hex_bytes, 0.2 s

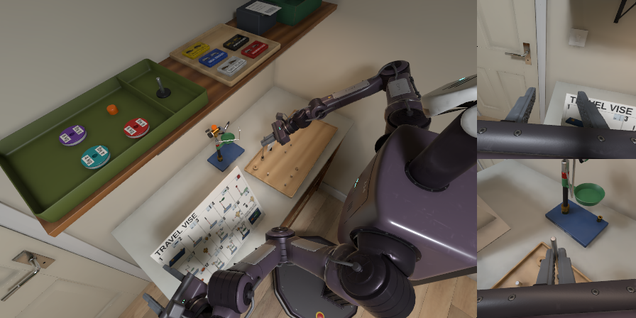R 84 841 692, -78 61 -12, -15 0 99, 4. L -221 610 73, -81 35 47, 50 1 87, 60. Base. Camera 988, -4 81 58, 100 5 0

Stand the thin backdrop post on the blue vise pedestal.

88E8127A1800800800FFE800800800800800800734800800800
